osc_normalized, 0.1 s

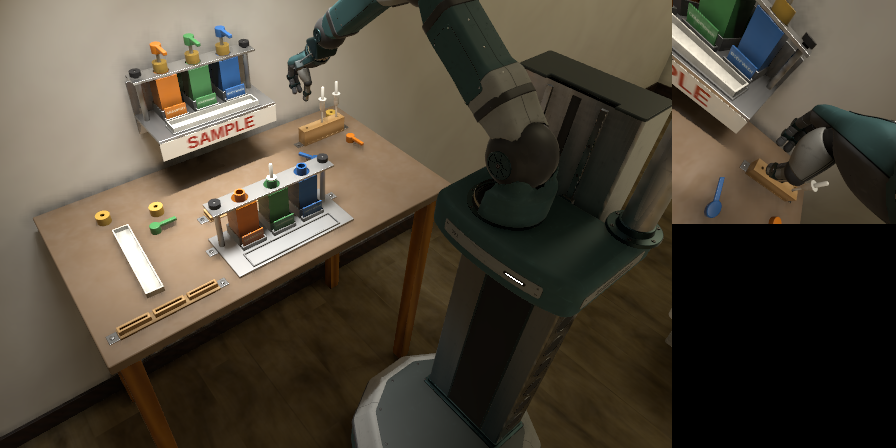R 33 -689 1038, -2 -3 -100, -3 -100 3, 29, tips 15 24 124, 21 69 125, 4 69 125. Base. Camera 738 371 1720, -46 -58 -67, -79 61 2

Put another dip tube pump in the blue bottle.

[-0.134, -0.056, -0.013, 0.015, -0.008, -0.056, 0.39, 0.000, 0.000, 0.000, 0.000, 0.000, 0.000, 0.000, 0.000, 0.000, 0.000, 0.000, 0.000]
